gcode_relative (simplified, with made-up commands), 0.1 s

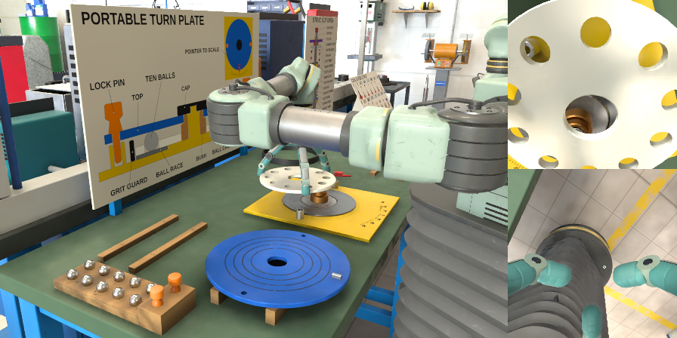R 342 -314 169, 0 0 -100, -83 -56 0, 40, tips 0 -28 133, 24 14 133, -24 13 133. L 505 155 74, -1 0 -100, 82 58 -1, 142, tips 0 93 139, 83 -48 137, -83 -48 138. Base. Camera -299 743 424, 82 -48 -31, -50 -87 1

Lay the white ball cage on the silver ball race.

T1 G91 G1 X0.0 Y-0.5 Z-0.2 A0.0 B0.0 C0.0 S39.6
T2 G91 G1 X-3.1 Y-12.3 Z-8.8 A-0.2 B0.1 C-1.5 S142.1
